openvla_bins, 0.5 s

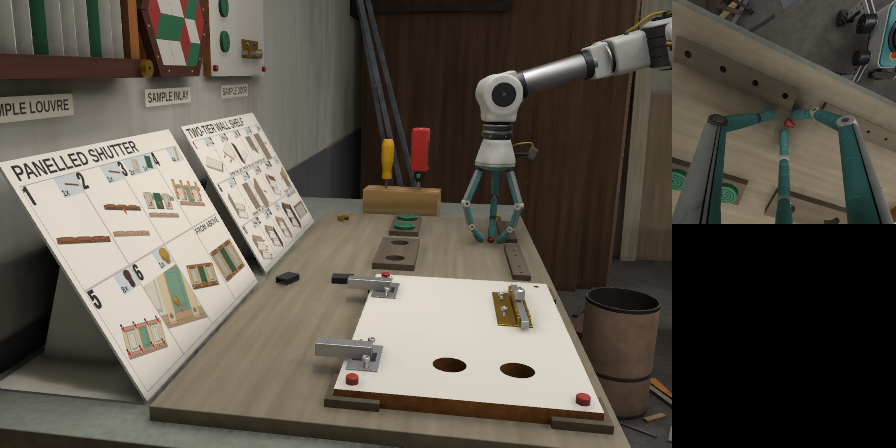R 322 26 1324, 0 97 23, -29 22 -93, 29, tips 0 -21 199, 18 11 199, -18 10 199. Base. Camera 360, 1 -97 -23

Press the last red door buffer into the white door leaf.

127 129 129 128 128 128 19 128 134 128 122 125 128 134 125 128 128 128 128
